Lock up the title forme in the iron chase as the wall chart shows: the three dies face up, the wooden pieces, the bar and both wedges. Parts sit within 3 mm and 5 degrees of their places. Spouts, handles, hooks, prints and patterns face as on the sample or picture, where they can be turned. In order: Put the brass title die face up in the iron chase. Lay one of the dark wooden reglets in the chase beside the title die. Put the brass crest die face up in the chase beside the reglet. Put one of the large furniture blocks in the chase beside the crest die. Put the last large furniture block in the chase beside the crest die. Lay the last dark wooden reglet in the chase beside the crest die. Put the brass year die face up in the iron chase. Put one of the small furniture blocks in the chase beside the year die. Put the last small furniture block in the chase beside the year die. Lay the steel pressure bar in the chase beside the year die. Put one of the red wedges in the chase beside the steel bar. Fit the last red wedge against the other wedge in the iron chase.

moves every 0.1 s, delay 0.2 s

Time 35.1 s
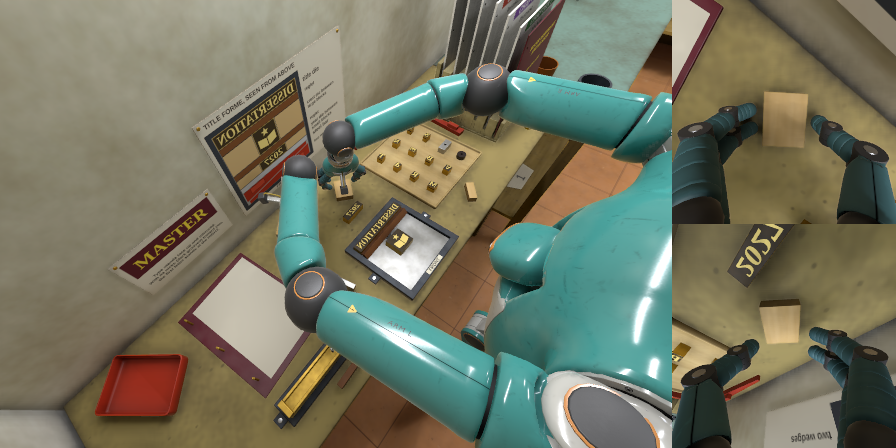C559 R489671390496595531401500485055t500463645i512535646m488535647e564601383 L452680359470595504508499600059t500539645i512462646m488463646e484610285

L500501500499500500500
hold
hold
Lt500496500i500504500m500504500
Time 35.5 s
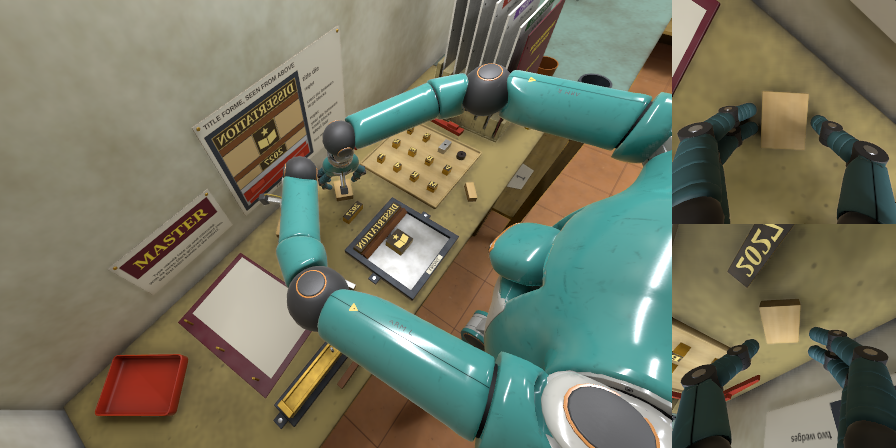C559 R489670390496595531401500485055t500463645i512535646m488535647e564601383 L452680359470595503508500600059t500539645i512462646m488463646e484610285

Lt500492500i500507500m500506500
Lt500491499m500506500
Lt500498500i500502500m500502500
Lt500499500i500505500m500504500
Lt500491498i500507499m500507499
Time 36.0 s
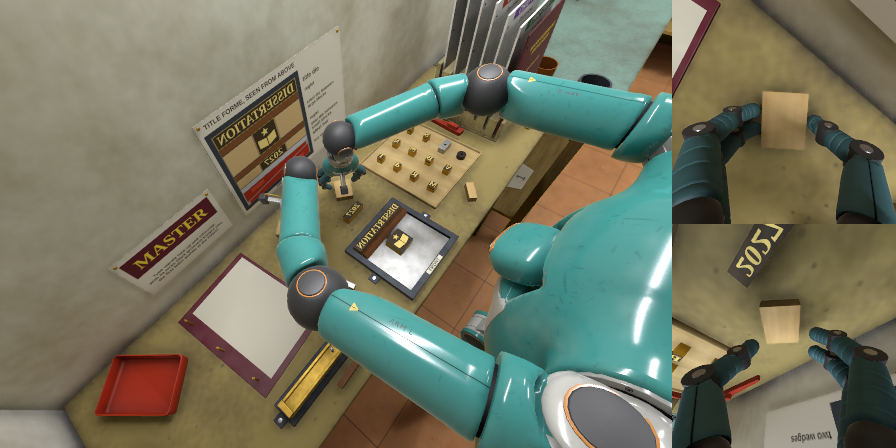C559 R489671390496595531401500485055t500463645i512535646m488535647e564601383 L452680359470595503508500600048t500532645i512467647m488467646e484610285

Lt500477493i500517496m500516496
Lt500466487i500524493m500524493
Li500525492m500525493
L500496500t500469488
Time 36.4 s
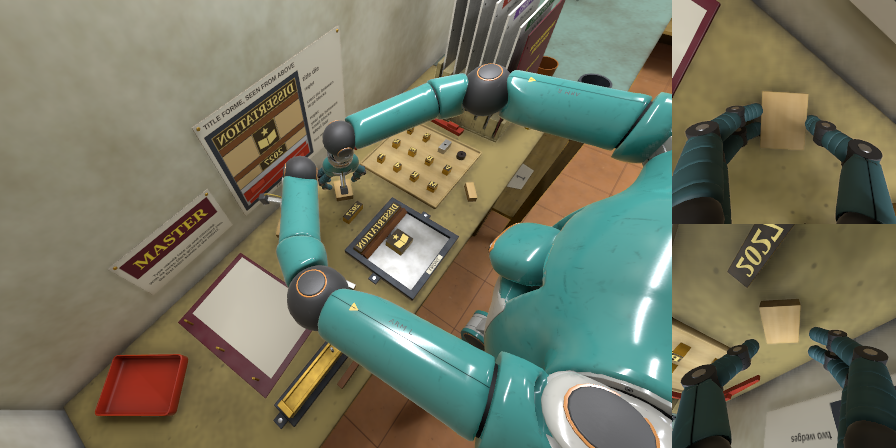C559 R489671390496595531401500485055t500463645i512535646m488535647e564601383 L452680359470595503508500600043t500530645i512469646m488469646e484610285

L500491500t500471489i500524493m500524493
L500484500t500472490i500523494m500523494
L501479499501500500500t500473491i500522494m500522494
L508477496504497499500t500474491
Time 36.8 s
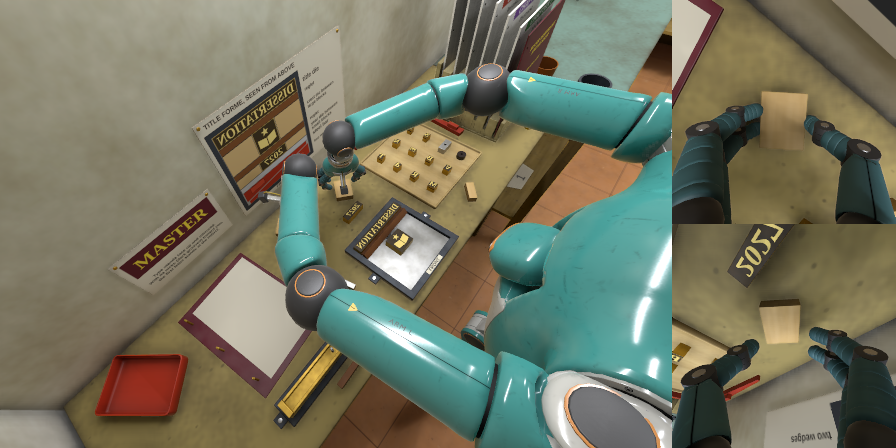C559 R489671390496595531401500485055t500463645i512535646m488535647e564601383 L452677359470595503508500600043t500529645i512469646m488469646e483608285

L518480492507493498500m500521494
L534485485511488497500t500475491i500521494
L548489480513483495500
R500500500 L555493478512479494500
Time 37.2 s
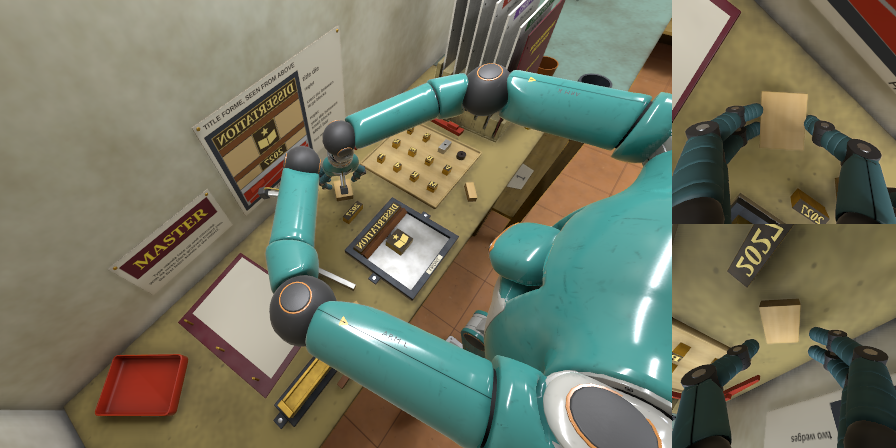C559 R489671390496595531401500485055t500463645i512535646m488535647e564601383 L460668356472595510498489599043t500530645i512469646m488469646e478605275

L557496478508477494500
L558499479503476494500
L558501480499476494500
L558504480494475495500
